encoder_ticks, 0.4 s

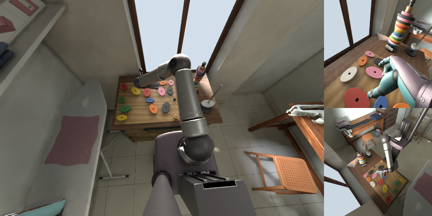R joints -7 72 38 78 86 -73 -8, 633 177 951, 41 7 -91, 17 -98 0, 60, tips 15 -4 125, 15 98 126, 6 44 74, -10 40 66, -21 39 59. Torso joints 847. Base. Camera 7 150 1713, 46 -3 -89, -7 -100 0
1969,2870,2485,2939,3026,1215,1953,60,15,-4,125,15,98,126,6,44,74,-10,40,66,-21,39,59,847,0,0,2048

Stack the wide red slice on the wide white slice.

1804,3094,2486,2557,3078,1147,1916,60,14,-5,124,15,98,126,6,43,73,-10,41,65,-21,39,59,847,0,0,2048
